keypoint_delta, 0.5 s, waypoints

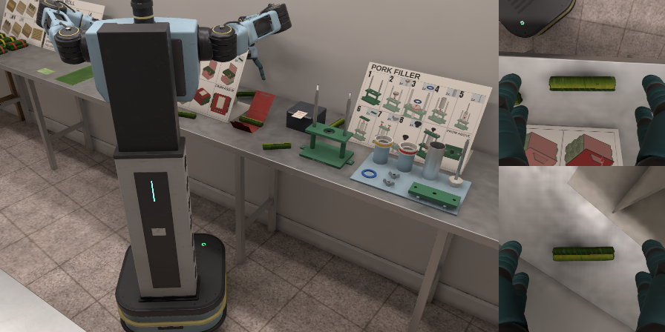R -6 757 1861, 1 99 -15, -100 0 -6, 112, tips 19 -66 131, 19 66 131, -19 66 131, -19 -66 131. L -433 771 1708, 0 100 0, -85 0 53, 112, tips 19 66 131, 19 -66 131, -19 -67 131, -19 66 131. Base. Camera 1639, 0 55 83, 100 0 0

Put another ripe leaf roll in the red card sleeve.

R497565496501500505501501505t500500500i500500500m500501500r500499500 L499553500499501500499501500t500500501i500500500m500500500r500500500 B500500500
